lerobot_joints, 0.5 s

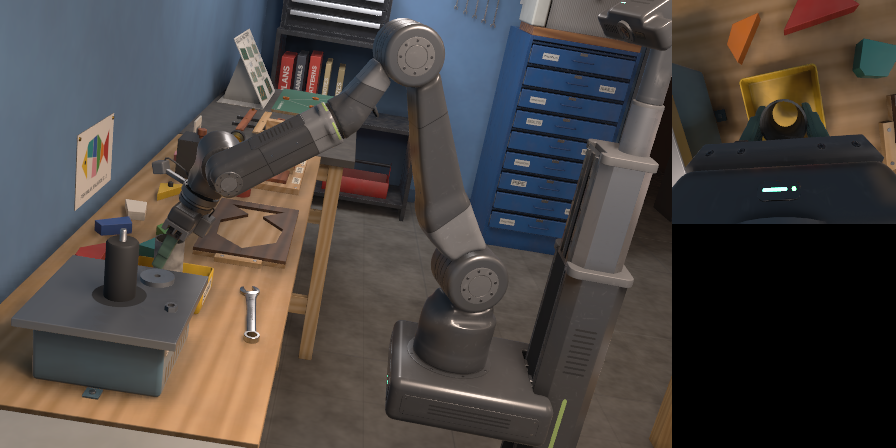R joints -16 34 90 -12 36 -152, 621 67 77, 38 -2 -93, -6 -100 0, 50. Torso joints 347. Base. Camera 269 1303 648, 4 -94 -34, -98 -10 16
{"j1.pos": -16.1, "j2.pos": 33.6, "j3.pos": 89.8, "j4.pos": -12.0, "j5.pos": 36.2, "j6.pos": -152.3, "grip.pos": 45, "t1.pos": 347.4, "forward.pos": 0.0, "left.pos": 0.0, "turn_left.pos": 0.0}

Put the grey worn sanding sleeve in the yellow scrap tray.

{"j1.pos": -16.2, "j2.pos": 35.1, "j3.pos": 91.3, "j4.pos": -13.9, "j5.pos": 33.3, "j6.pos": -150.4, "grip.pos": 67, "t1.pos": 347.5, "forward.pos": 0.0, "left.pos": 0.0, "turn_left.pos": 0.0}
